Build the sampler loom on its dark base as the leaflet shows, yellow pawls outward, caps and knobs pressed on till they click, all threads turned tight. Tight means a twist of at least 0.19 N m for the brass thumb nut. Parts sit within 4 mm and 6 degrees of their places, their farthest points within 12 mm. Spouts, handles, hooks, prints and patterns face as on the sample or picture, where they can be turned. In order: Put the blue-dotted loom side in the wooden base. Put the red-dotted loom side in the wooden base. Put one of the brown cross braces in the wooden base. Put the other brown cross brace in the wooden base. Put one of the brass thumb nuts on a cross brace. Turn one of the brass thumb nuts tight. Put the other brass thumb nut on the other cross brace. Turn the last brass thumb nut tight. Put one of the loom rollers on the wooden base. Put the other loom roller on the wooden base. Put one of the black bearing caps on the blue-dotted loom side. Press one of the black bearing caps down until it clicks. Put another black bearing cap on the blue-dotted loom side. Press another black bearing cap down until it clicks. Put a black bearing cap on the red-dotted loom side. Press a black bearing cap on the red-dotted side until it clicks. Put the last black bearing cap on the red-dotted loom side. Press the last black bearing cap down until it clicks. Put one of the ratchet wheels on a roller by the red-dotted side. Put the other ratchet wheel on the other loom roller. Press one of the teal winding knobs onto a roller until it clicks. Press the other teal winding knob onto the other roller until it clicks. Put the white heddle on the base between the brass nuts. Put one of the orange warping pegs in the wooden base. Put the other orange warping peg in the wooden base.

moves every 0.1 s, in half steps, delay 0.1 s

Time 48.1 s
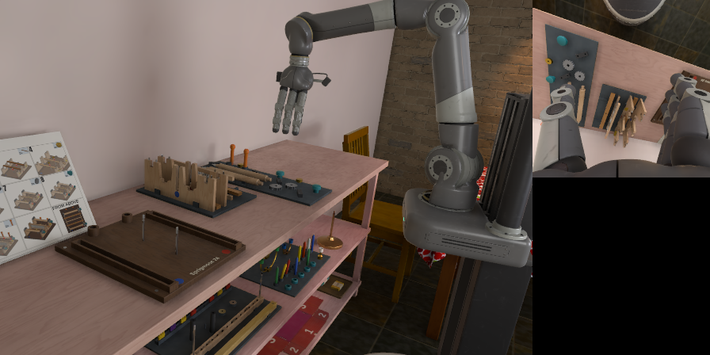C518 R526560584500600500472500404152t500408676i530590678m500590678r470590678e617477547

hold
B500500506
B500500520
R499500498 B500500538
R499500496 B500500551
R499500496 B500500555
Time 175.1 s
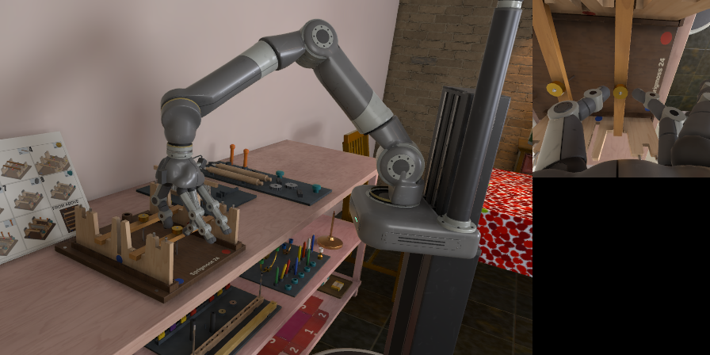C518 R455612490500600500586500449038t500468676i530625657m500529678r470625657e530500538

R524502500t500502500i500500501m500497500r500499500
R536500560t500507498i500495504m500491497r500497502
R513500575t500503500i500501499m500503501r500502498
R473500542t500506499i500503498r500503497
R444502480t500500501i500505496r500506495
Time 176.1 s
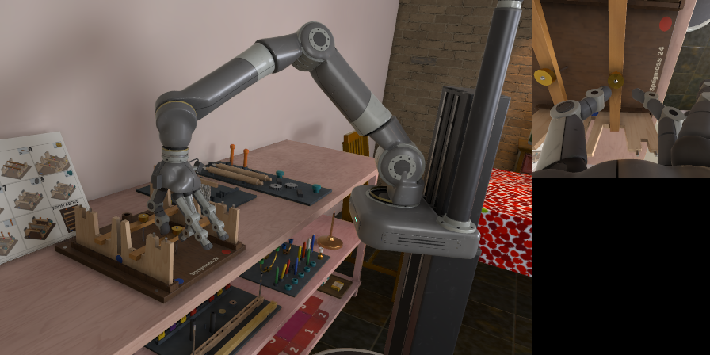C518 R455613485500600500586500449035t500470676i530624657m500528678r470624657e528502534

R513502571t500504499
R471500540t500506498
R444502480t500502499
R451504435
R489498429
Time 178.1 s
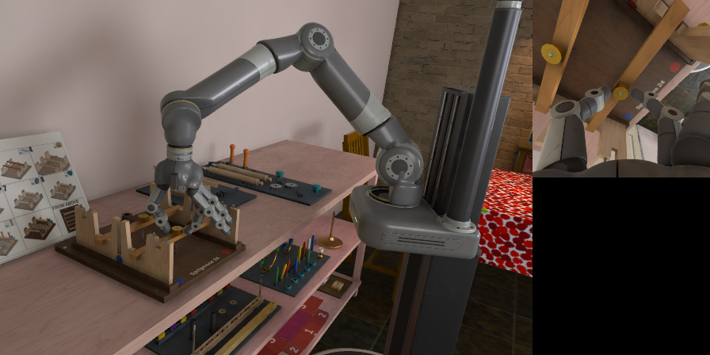C518 R455614491500600500600500504034t500470676i530624657m500527678r470624657e529502541

hold
hold
Rt500505500m500495500
Rt500512500m500489500
Rt500507498i500498502m500489497r500498502
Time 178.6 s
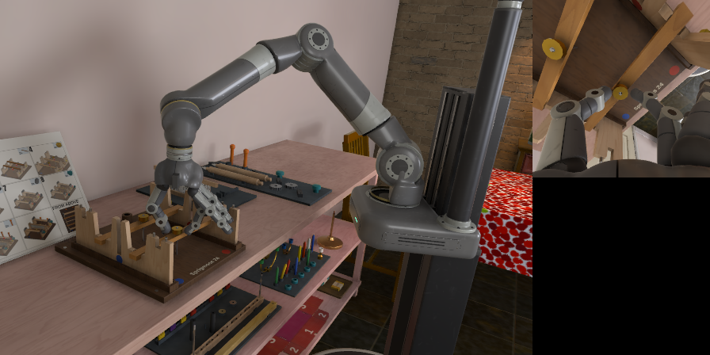C518 R455614491500600500600500506029t500472676i530624657m500525678r470624657e529503541

Rt500501500i500501500m500497500r500500499
Rt500507498i500499501m500490497r500499500
Rt500517494i500496503m500476490r500497503
Rt500527488i500493506m500463480r500496503
Rt500529487i500492506m500460478r500494505
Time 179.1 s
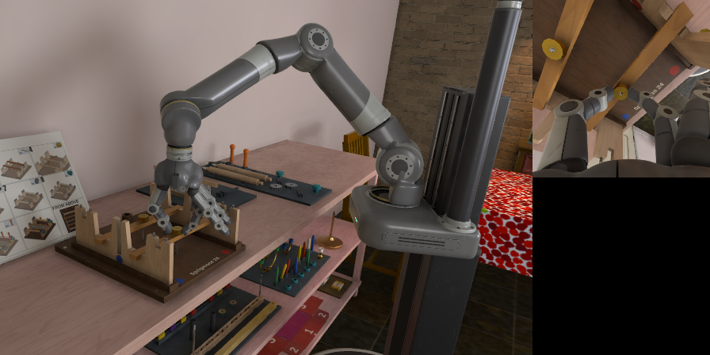C518 R455614491500600500600500506019t500477676i530619662m500519678r470620662e528503541

R500498500500502500500t500527487i500494505m500461479r500492506
R500498500500518500500t500527488i500495503m500462480r500492506
R500498500500536500500t500526488i500498501
R500498502500544500500i500498501r500498501
R502498502500546502500i500494504
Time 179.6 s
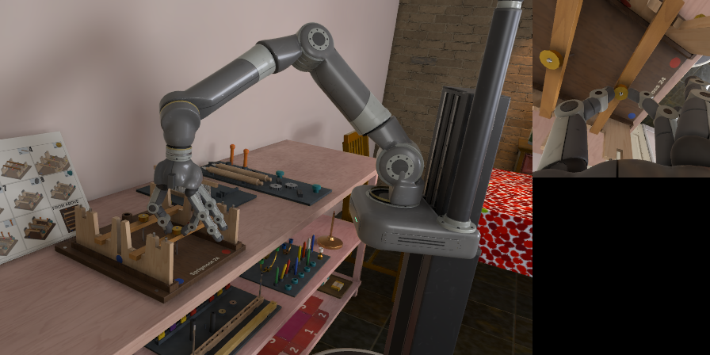C518 R455614491501600500599499488018t500478675i530609669m500519677r470608671e529502540

R502498500500546502500
R502498502500546500500
R502498502500546500500
R502498500500546500500
R502498500500548500500
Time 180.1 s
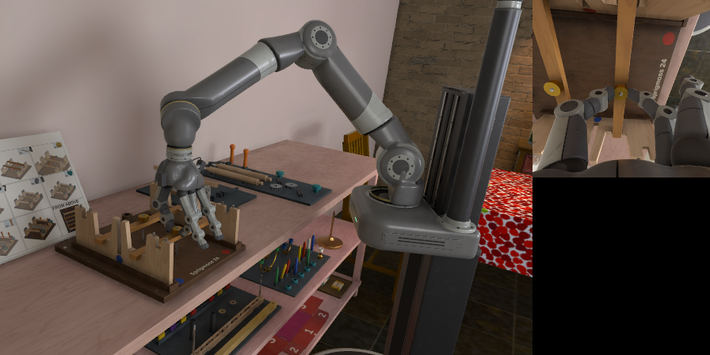C518 R455614491500600500585500447018t500477675i530603673m500519677r470603673e530501537

R502498500500546500500
R502498500500534500500
R502498500500522500500
R502498500500518500500
R502498500500518500500
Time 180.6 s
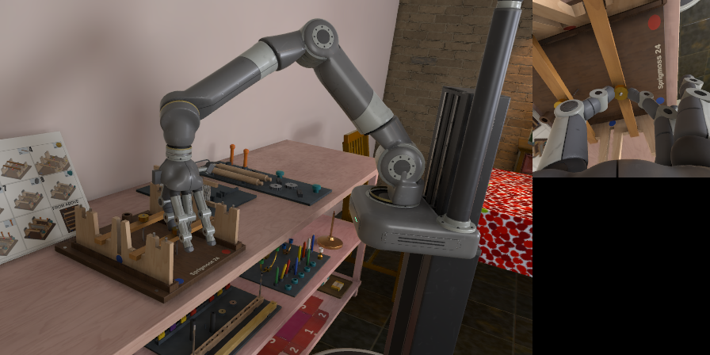C518 R454614491500600500565500424018t500477675i530603673m500519678r470603673e531500535

R502498500500518500500
R502498500500518500500
hold
R500500500500496500500
hold
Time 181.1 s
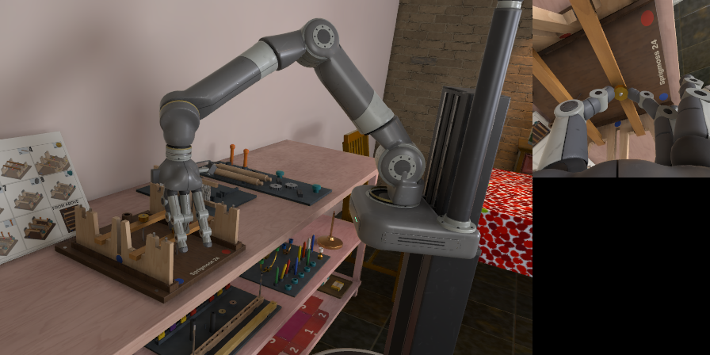C518 R454614491500600500558500418018t500477675i530603673m500519678r470603673e531500534

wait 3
Rt500517493m500474488r500503498
Rt500504499m500493498r500501500
Rt500499500m500501500
Rt500498500m500502500
Rt500497500m500503500r500500501
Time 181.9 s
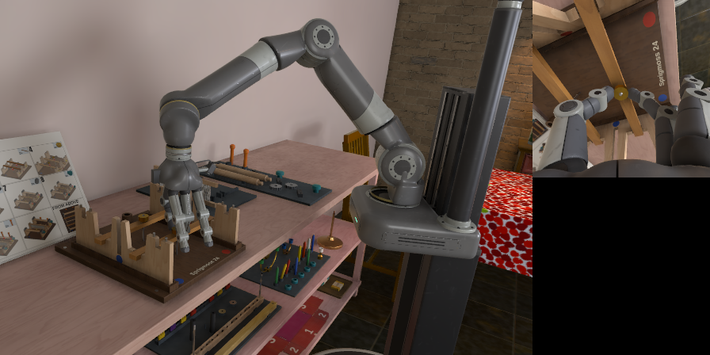C518 R454614491500600500560500420022t500476676i530603673m500521678r470603673e531500534

Rt500495500i500503498m500505500r500502499
Rt500491500i500511492m500509500r500511492
Rt500493500i500512492m500507500r500509494
Rt500496500i500513491r500514490
Rt500499500i500512491r500510493
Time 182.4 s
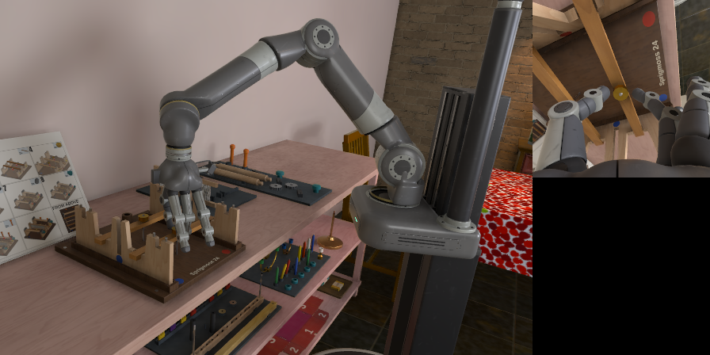C518 R454614491500600500559500419039t500467676i530614666m500530678r470610669e531500534

Ri500507494r500506496
Ri500505495r500505495
Ri500503497r500506494
Rr500505496
hold
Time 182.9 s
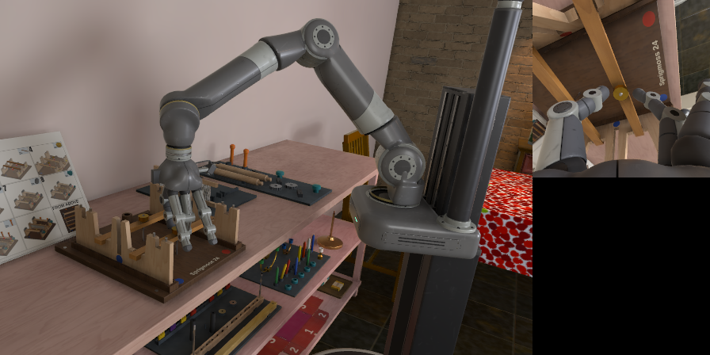C518 R454614491500600500559500419040t500467676i530623658m500530678r470618663e531500534

R500492500t500495500m500506500
R502474500r500505496
R503454508500502500500
R504432526500508500500
R507426550500514500500
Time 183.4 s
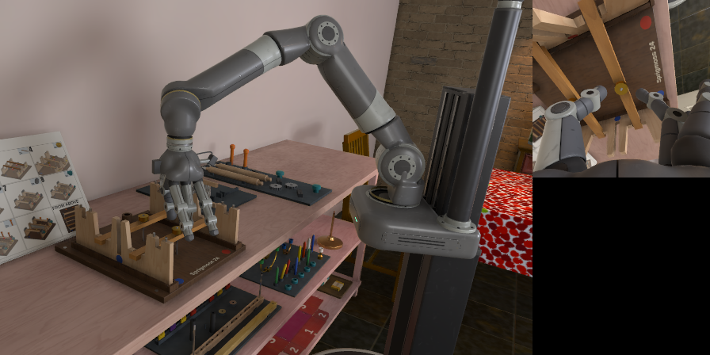C518 R455606492500600500558500418050t500463676i530624657m500536678r470624658e533497535

R511436575500518500500t500499500
R515456593500520500500
R515472601500520498500
R515480603500520498500
R517488605500522500500
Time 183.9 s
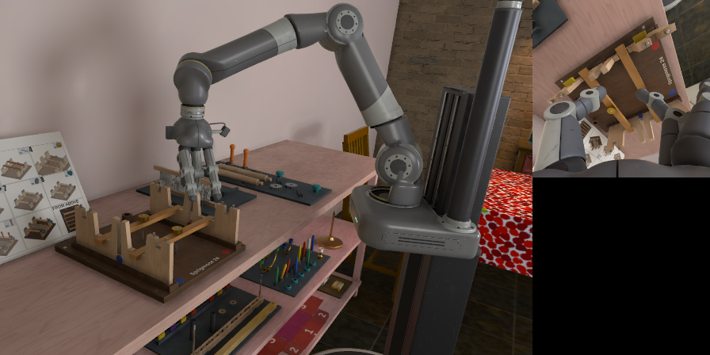C518 R458593515500600499542499409051t500462676i530624657m500536678r470625657e546489541

R517492605502522500500
R517496605502520498500
R515500605500520498500
R515504605500522500500
R515506605502522500500
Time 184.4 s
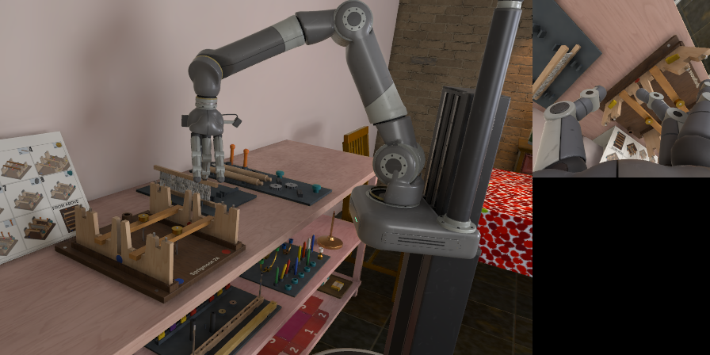C518 R463591545500600499523499403051t500462676i530624657m500536678r470625657e554485547

R517508605502520500500
R515510605500520500500
R515510605500522500500
R515512605502522500500
R517514603502520500500
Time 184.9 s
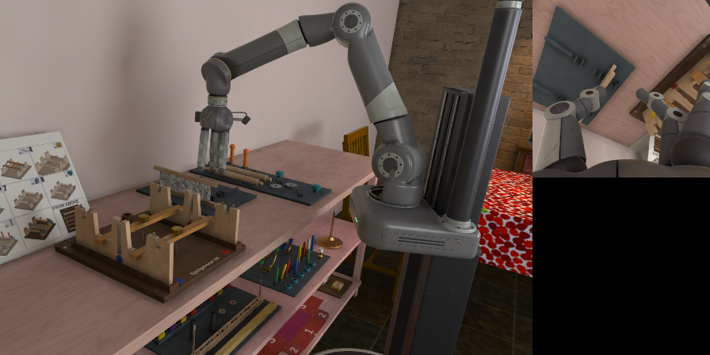C518 R468594574500600499502499400051t500462676i530624657m500536678r470625657e557486555

R517516603500520500500
R515516605500522500500
R515518603502522500500
R517520603502520500500
R517522603502520500500
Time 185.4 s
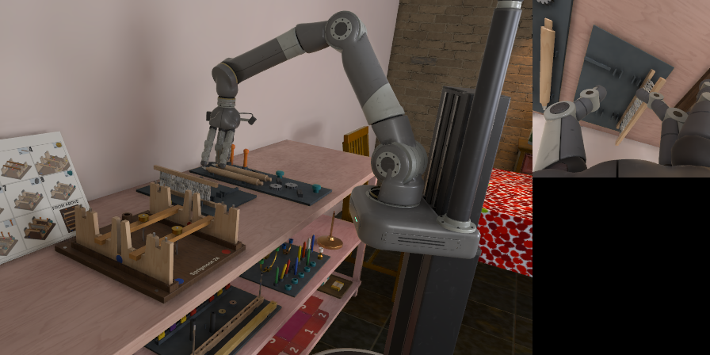C518 R472599603500600500482500402051t500462676i530624657m500536678r470625657e555491565

R515524603500520500500
R515526601500522502500
R515528599502522502500e494536551
R517528601502520500500
R515532599502518500500
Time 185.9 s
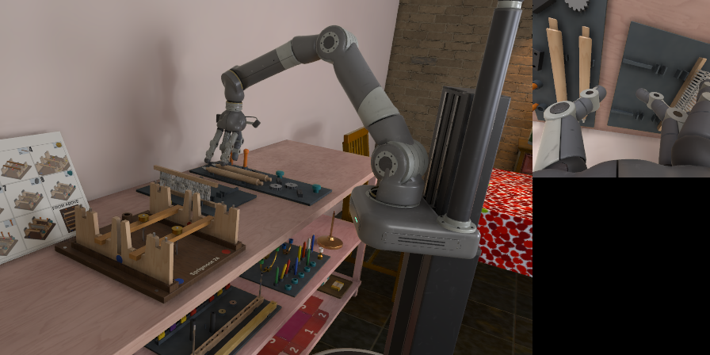C518 R477606632500600499462499408051t500462676i530624657m500536678r470625657e552500578

R515538593502518502500
R514542581502516502500
R511542565502512500500
R505538538500508500500
R501528514
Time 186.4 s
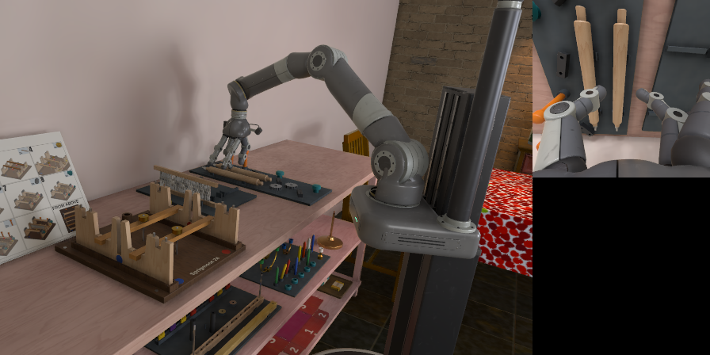C518 R480617655500600499449500414051t500462676i530624657m500536678r470625657e549513591

R500512502
R500502500
hold
hold
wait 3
R492510501502498500500t500506500m500494500
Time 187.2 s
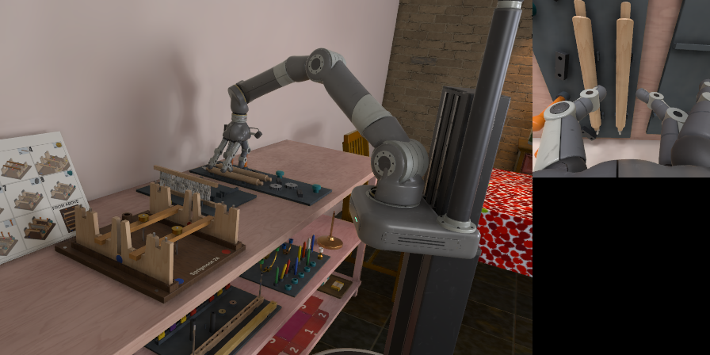C518 R480619656500600500448500415051t500462676i530624657m500536678r470625657e548516593

R486522501t500512500m500488500
R488532501t500512500m500488500
R494534500500498500500t500512500m500488500
R498530500t500505500m500496500
R500522500t500508498i500498502m500488496r500497502
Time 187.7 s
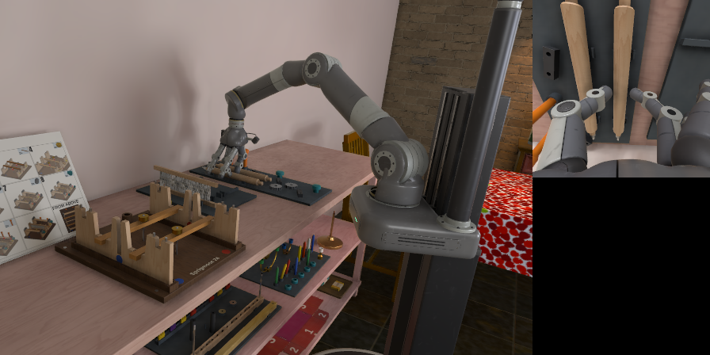C518 R478626656500600500449500414027t500473676i530624657m500524678r470625657e546520594

R500512500t500517493i500493506m500474489r500494505
Rt500527488m500461480r500493506
Rt500528487i500492506m500460478r500492506
Rt500528487i500492506m500460478r500492506
Ri500492506r500492506
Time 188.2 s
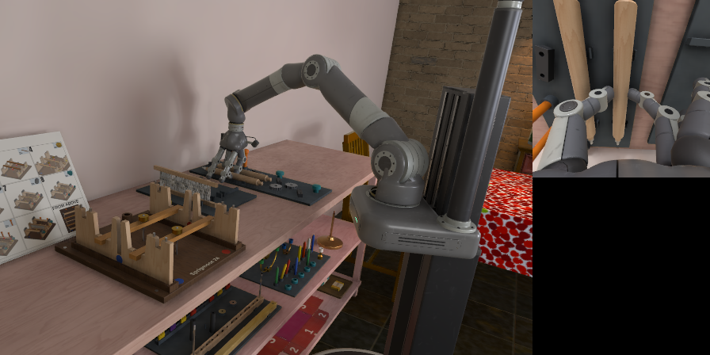C518 R478628656500600500449500414019t500477675i530617663m500519677r470617663e545521595

R500504498i500492505r500492505
Ri500492505r500492505
Ri500492505r500492505
Ri500492505m500460479r500492505
Ri500493503r500493504
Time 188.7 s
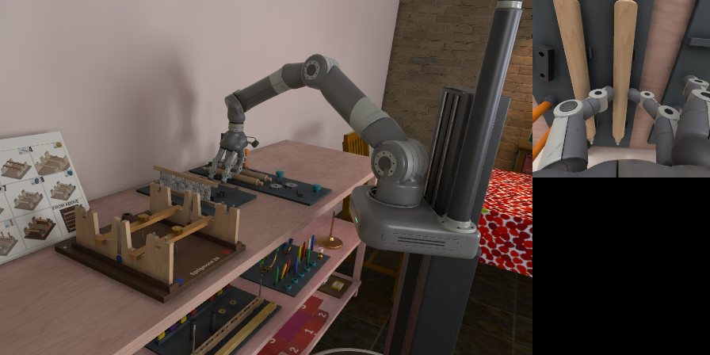C518 R478628656500600501449500414019t500477675i530605671m500520677r470605671e545521594

R500500498
R500484498
R498462494500502500500i500497501r500498501
R490436479502510502500
R483424455502518502500
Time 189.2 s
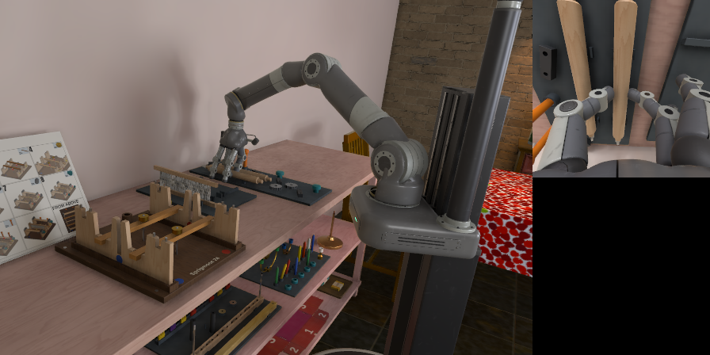C518 R478625655500600500449500414019t500477675i530597675m500520677r470598675e546519593

R473430432500524502500
R464442420500526502500
R462450412500528502500
R462456408500530502500
R461462406500530504500
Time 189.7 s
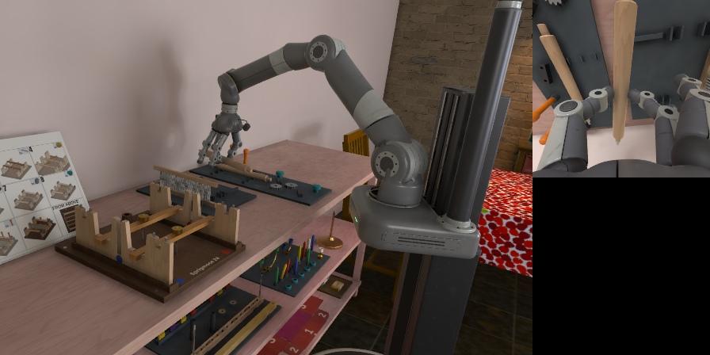C518 R470607637498600502431500428019t500477675i530595676m500520677r470597676e546505580

R459466407500530504500
R459466405498530504500
R459468405498530502500
R459472407500530502500
R459476405500528504500
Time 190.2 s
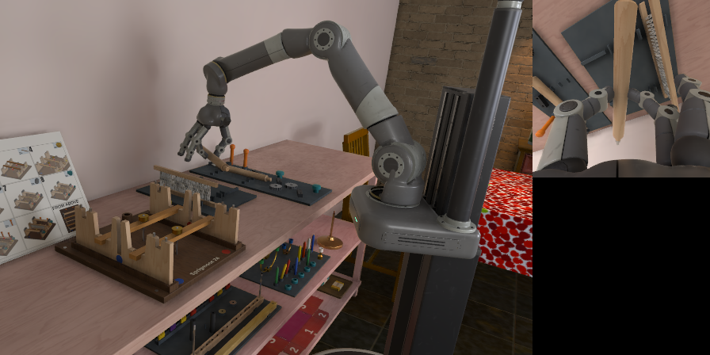C518 R458597610495600503413497452019t500477675i530595676m500520677r470597676e545497565

R459476403498528504500
R459478403498530504500
R459480405498530504500
R459480403498530504500
R459482403498530506500
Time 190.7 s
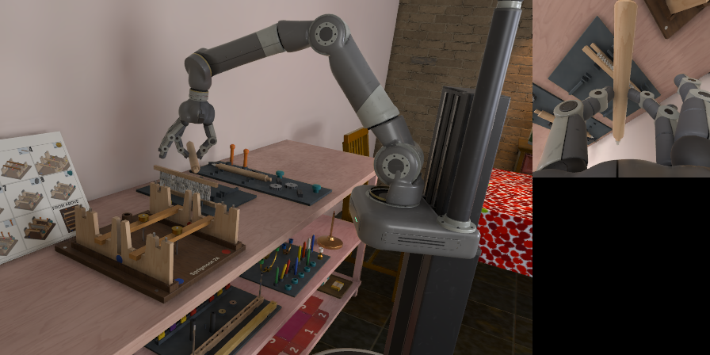C518 R447591583493600505402494479019t500477675i530595676m500520677r470597676e542494551

R457484403498530506500
R457486403498530504500
R459490401498528504500
R459492401498528506500
R457492403498530506500
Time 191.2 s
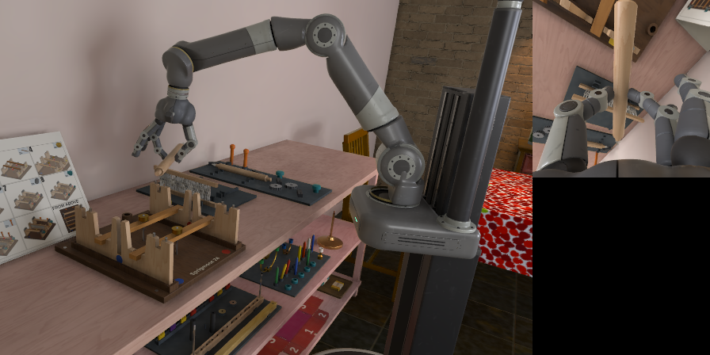C518 R435587556490599506401490508019t500477675i530595676m500520677r470597676e537495539

R457498403498530506500
R457504401498528506500
R459508401496528504500
R459516405496526506500
R464532420498522506500
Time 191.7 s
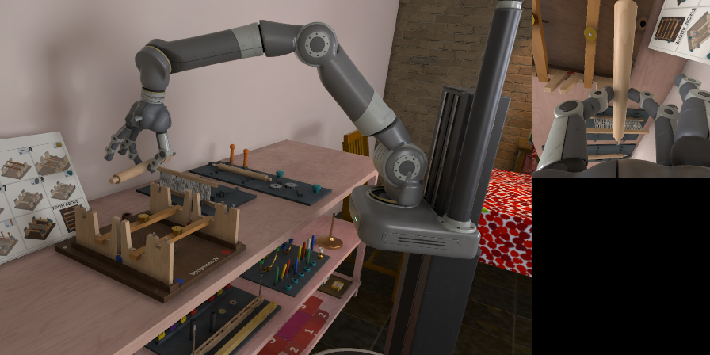C518 R423587528487599508408485536019t500477675i530595676m500519677r470597676e529501526

R474540438498518504500
R485540463498512502500
R495532486498506502500e492510499
R500516500e498502506
R500502502e500498504
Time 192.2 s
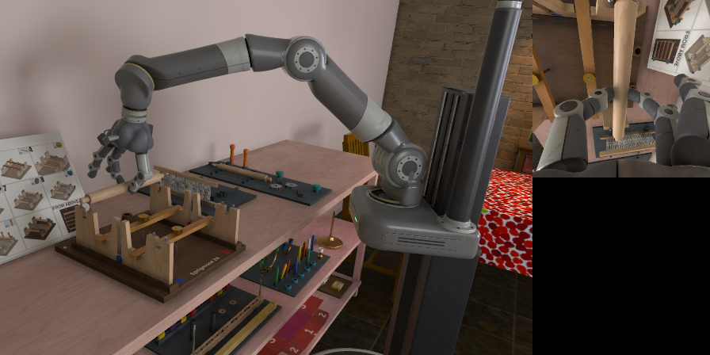C518 R417597513486599509415483550019t500477675i530595676m500519677r470597676e523509519

Re500498502
hold
hold
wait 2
R500502500
R502506502502502500500
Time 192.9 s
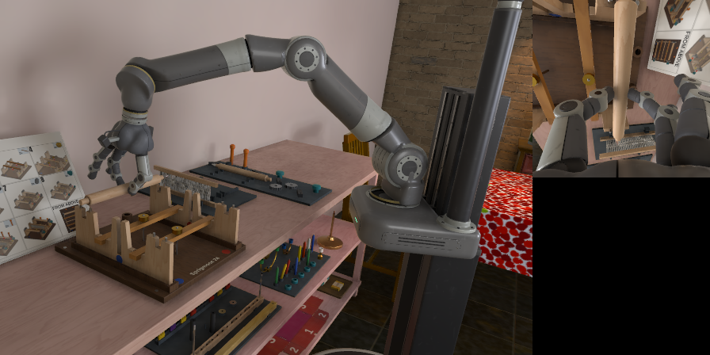C518 R417597514486599509415483550019t500477675i530595676m500519677r470597676e523509519

R502510502
R502512500500500500500
R500510500
R500510502
R500510500
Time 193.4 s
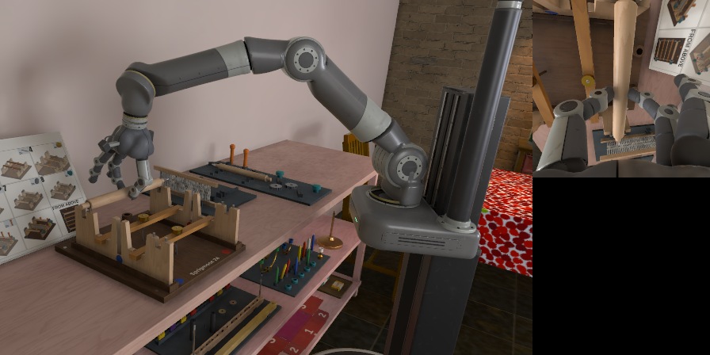C518 R417600514486599509415483550019t500477675i530595676m500519677r470597676e522509519

R500510500
R500510500
R502510500
R502510500
R500510500
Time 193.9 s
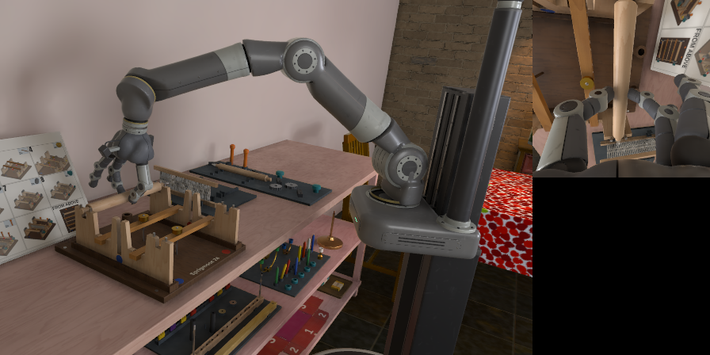C518 R417604514486599509415483550019t500477675i530595676m500519677r470597676e522510519

R500510502
R500510502
R500510500
R500508500
hold
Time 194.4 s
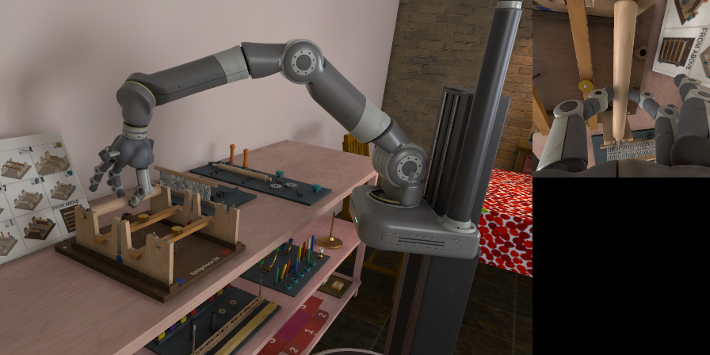C518 R417606514486599509415483550019t500477675i530595676m500520677r470597676e521511519

hold
Rt500520492m500471487
R500500500t500506498m500491497
Rt500499500m500501500
Rt500498500m500502500
Rt500497500m500502500
R500500502t500496500i500502499m500504500r500502499
Rt500486500i500514493m500514500r500514492
R500496500t500488500i500520489r500520487
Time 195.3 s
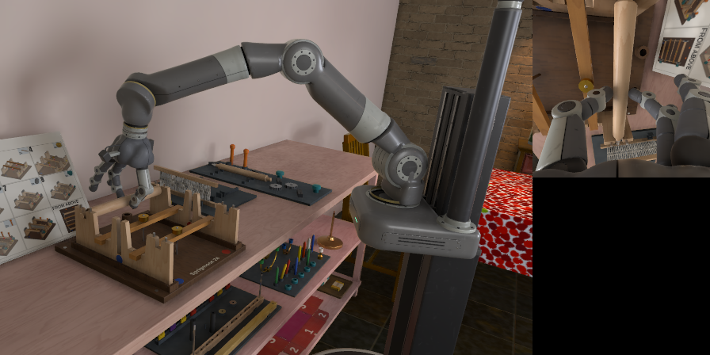C518 R417606514486599509415483550027t500473675i530595676m500523677r470597676e521511519

R500478500i500516490r500519487
R502458502i500515489r500513490
R509446519500494500500i500511491r500509493
R519448543502488498500i500508493
R531462572502482496500i500504497m500500501r500503497
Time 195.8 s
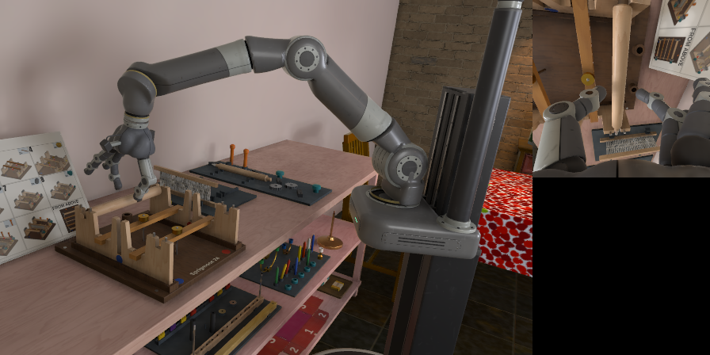C518 R418598516485598509414483549051t500462675i530620661m500536677r470621660e524508520

R540474591502478496500i500502498
R545484599502476494500
R545490599502472494500
R543496599502472494500
R543496601502472494500i500501500
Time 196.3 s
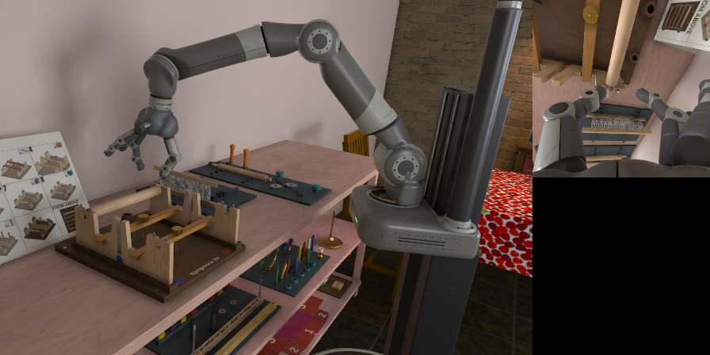C518 R429592540487599508405485528052t500462675i530624657m500536678r470624657e533498532

R545498601502472494500
R545500599502472494500
R545502599502472494500
R543504601502472496500
R543506599502472496500
